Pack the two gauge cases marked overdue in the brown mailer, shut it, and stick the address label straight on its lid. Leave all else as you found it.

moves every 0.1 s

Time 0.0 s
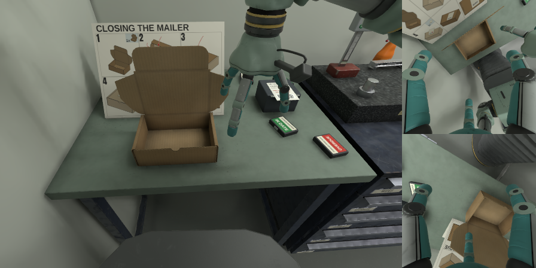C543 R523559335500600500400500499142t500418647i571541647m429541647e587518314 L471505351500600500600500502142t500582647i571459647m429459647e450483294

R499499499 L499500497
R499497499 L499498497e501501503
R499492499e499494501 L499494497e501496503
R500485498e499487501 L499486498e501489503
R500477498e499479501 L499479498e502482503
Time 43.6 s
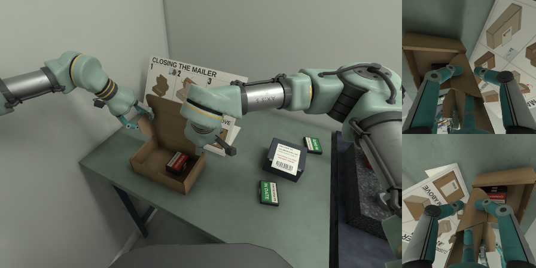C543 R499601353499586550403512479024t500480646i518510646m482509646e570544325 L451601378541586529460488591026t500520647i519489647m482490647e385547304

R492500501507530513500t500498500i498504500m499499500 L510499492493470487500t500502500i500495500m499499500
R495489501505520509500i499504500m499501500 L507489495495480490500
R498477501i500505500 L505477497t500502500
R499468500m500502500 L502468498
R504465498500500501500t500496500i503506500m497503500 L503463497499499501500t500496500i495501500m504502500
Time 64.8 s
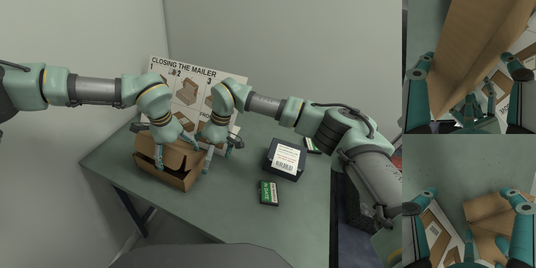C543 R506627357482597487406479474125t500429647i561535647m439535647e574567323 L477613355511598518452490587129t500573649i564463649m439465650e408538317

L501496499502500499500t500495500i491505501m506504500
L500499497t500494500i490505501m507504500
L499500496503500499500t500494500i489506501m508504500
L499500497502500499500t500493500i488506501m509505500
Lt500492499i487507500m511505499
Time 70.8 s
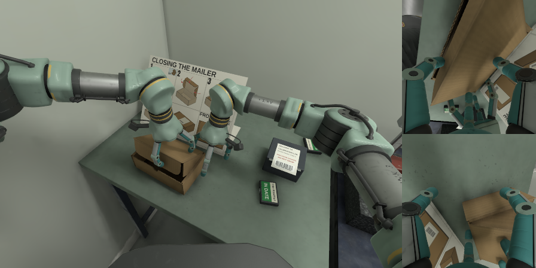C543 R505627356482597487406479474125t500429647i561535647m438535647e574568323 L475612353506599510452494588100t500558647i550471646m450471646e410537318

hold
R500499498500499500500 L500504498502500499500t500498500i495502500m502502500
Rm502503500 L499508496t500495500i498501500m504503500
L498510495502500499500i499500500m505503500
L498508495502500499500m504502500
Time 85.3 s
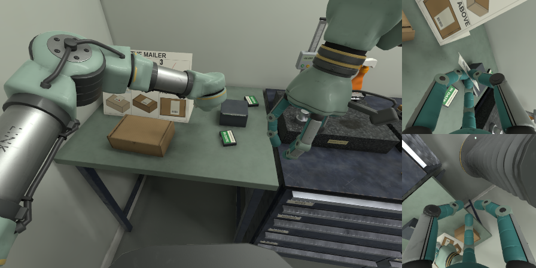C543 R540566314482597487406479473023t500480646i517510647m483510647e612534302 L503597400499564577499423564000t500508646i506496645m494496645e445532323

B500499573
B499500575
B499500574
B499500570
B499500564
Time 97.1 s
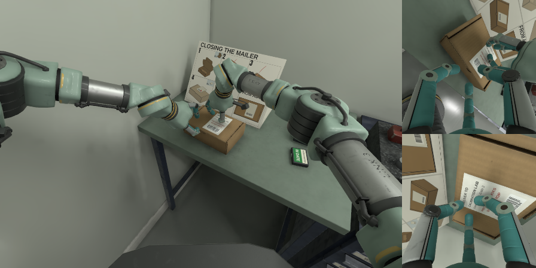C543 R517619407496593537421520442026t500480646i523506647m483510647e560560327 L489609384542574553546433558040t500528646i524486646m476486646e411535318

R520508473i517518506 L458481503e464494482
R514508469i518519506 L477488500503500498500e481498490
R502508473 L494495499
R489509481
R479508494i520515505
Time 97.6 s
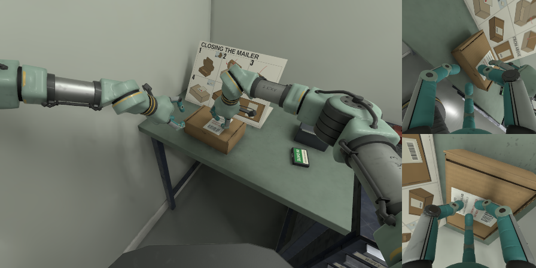C543 R520619398495592538420519443024t500480646i517511647m483510647e572560325 L478604385544570556544429555040t500528646i524486646m476486646e401533313

R471508506i520516505
R467508511
R467509511
R471510501i513518504 L499500500
R478510487i511518504
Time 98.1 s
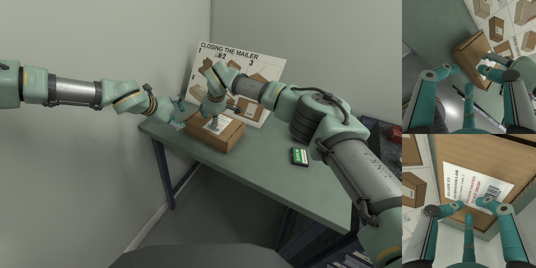C543 R510619402496593537420519443027t500480646i523509648m483510647e558560328 L478604385544570556544429555040t500528646i524486646m476486646e401533314

R492510477i510518504
R508509472i510519504
R522508472
R529507472
R526506477
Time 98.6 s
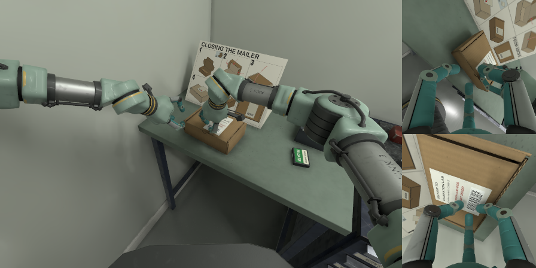C543 R511620392495592538420519443025t500480646i512519646m483510647e569560325 L478604385544570556544429555040t500528646i524486646m476486646e402533313

R517506485i521507505
Ri522505506
Ri522503506
Ri523502506
Ri523501506
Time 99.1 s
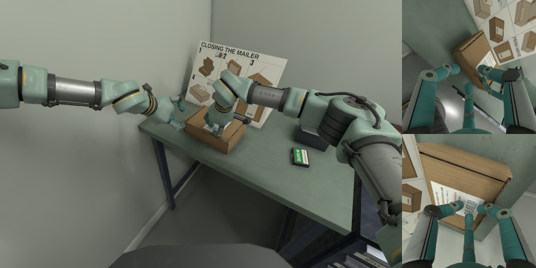C543 R514620389494593538420518443026t500480646i512520646m483510647e574560324 L478604385544570556544429555040t500528646i524486646m476486646e402533313

Ri524500505
Ri524499505
R505506498i524499505 L503499499
Ri524499505 L503499499
Ri523499505
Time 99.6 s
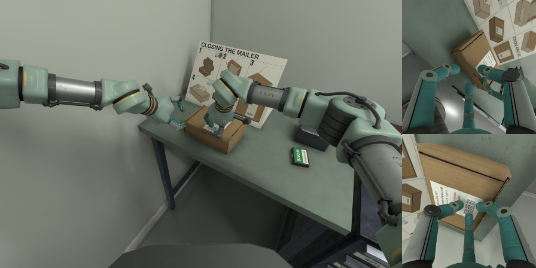C543 R514620389494593537420518442025t500480646i516515647m483510647e574560325 L479604385544570556544429555040t500528646i524486646m476486646e402533313

Ri522500505
Ri522499505
Ri522499505
R505503499
R505490499i521500504
R506475496t500495500i524504503m495503500
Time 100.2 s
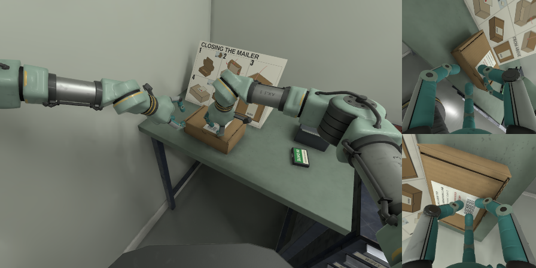C543 R515619389495593537420518442027t500480646i524509649m483510647e574560325 L479604385544570556544429555040t500528646i524486646m476486646e402533313

R509463487t500492500i523507501m493504500
R512456477i502505498
R518456464i487502497
R523458456i483499497
R526460453i487499498
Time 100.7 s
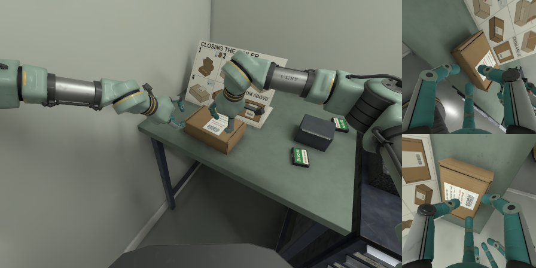C543 R521602378495593537420519443043t500472646i531515648m476514647e585548321 L479604385544570556544429555040t500528646i524486646m476486646e401533313

R525464456
R517475470
hold
hold
R499499498
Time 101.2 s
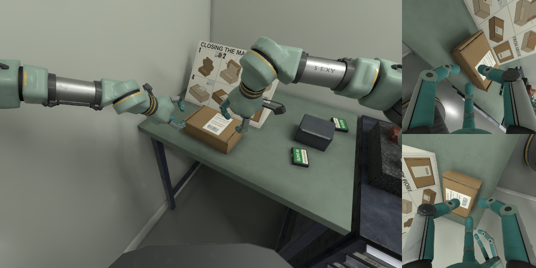C543 R527593367495593537420519442040t500472646i525515647m476514647e594542317 L478604385544571556544429555040t500528646i524486646m476486646e401533313

hold
hold
hold
hold
R501498499
hold
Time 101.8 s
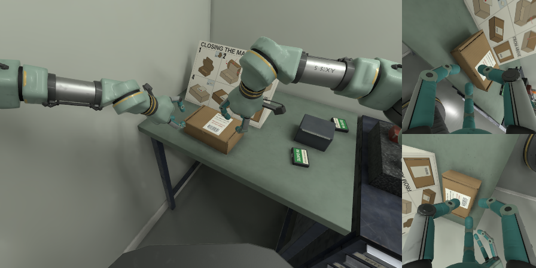C543 R527593367495593537420519442040t500472646i525514647m476514647e594542317 L479604385544571556544429555040t500528646i524486646m476486646e401533313

hold
hold
hold
hold
hold
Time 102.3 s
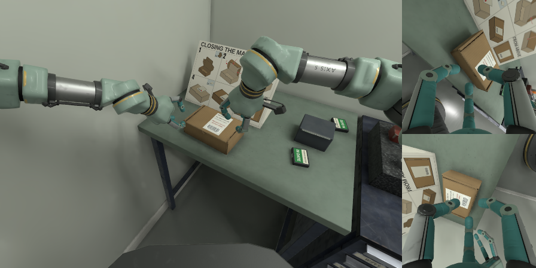C543 R527593367495593537420519442040t500472646i525514647m476514647e594542316 L478604385544571556544429555040t500528646i524486646m476486646e401533313

hold
hold
hold
hold
hold
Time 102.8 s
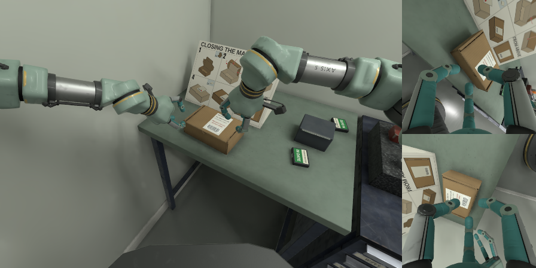C543 R527593367495593537420519442040t500472646i525514647m476514647e594542316 L479604385544571556544429555040t500528646i524486646m476486646e401533313

done
